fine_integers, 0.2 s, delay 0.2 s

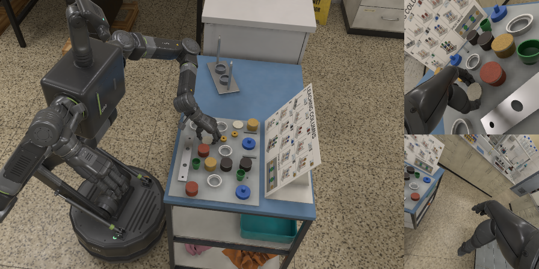R 302 -401 426, 0 0 -100, 100 0 0, 96, tips 15 -12 123, 21 106 124, 4 106 125, -13 107 122, -28 104 102. L 432 165 23, 0 7 -100, -100 -5 0, 43, tips 15 -18 124, 24 -76 125, 6 -76 125, -10 -40 61, -21 -40 55. Base. Camera 708 -855 1283, -18 63 -76, 95 32 3
30197,-40078,42629,22222,22206,-43,9600,1496,-1205,12306,2112,10566,12424,395,10633,12532,-1254,10669,12163,-2815,10436,10223,43177,16483,2288,-22372,21290,740,4315,1515,-1781,12418,2354,-7581,12504,600,-7611,12503,-963,-4009,6052,-2075,-4023,5471,0,0,0

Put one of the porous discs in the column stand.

30211,-40070,42629,22211,22196,-56,9600,1492,-1200,12307,2112,10562,12425,393,10631,12533,-1256,10665,12164,-2816,10434,10224,43042,16694,2942,-22385,21305,823,2855,1610,-3217,12150,2258,-6696,12355,595,-6899,12331,-959,-4107,5655,-2084,-4031,5202,-7,-6,0
